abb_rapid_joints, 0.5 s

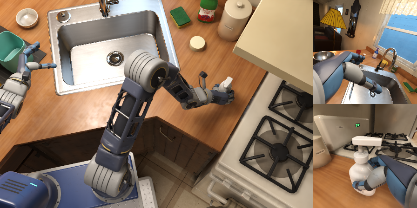R joints 36 47 -24 120 30 -37 73, 471 -648 976, 58 -52 -63, -67 -74 0, 47, tips 13 9 104, 18 70 105, 4 69 105, -10 70 102. L joints -8 -9 0 144 -28 -30 95, 611 -7 1251, 44 -81 -39, -89 -46 -3, 81, tips 13 10 103, 18 -89 104, 3 -89 105, -11 -90 102. Torso joints 606. Camera 15 -245 2177, 35 -9 -93, -21 -98 1
T_ROB_R: MoveAbsJ [35.6,46.6,-24.3,120.1,29.7,-37.1,72.8], vmax, fine, tool0;
T_ROB_R: g_MoveTo 47.5;
T_ROB_R: Set_thumb [12.7,9.2,104.3];
T_ROB_R: Set_index [17.5,69.8,105.4];
T_ROB_R: Set_middle [3.5,68.6,105.4];
T_ROB_R: Set_ring [-10.4,69.5,102.3];
T_ROB_L: MoveAbsJ [-8.5,-9.0,-0.2,143.6,-28.0,-30.5,94.7], vmax, fine, tool0;
T_ROB_L: g_MoveTo 80.6;
T_ROB_L: Set_thumb [12.6,10.3,103.3];
T_ROB_L: Set_index [17.8,-89.0,104.3];
T_ROB_L: Set_middle [3.3,-89.5,105.3];
T_ROB_L: Set_ring [-10.6,-90.1,102.1];
Set_torso [606.0];

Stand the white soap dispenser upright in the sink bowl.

T_ROB_R: g_MoveTo 31.1;
T_ROB_R: Set_thumb [12.6,13.8,104.8];
T_ROB_R: Set_index [17.5,66.2,105.4];
T_ROB_R: Set_middle [3.5,66.4,105.5];
T_ROB_R: Set_ring [-10.4,64.9,102.4];
T_ROB_L: g_MoveTo 59.3;
T_ROB_L: Set_thumb [65.6,-48.6,86.8];
T_ROB_L: Set_index [20.9,-114.0,88.9];
T_ROB_L: Set_middle [3.3,-113.1,98.3];
T_ROB_L: Set_ring [-12.6,-107.1,94.1];
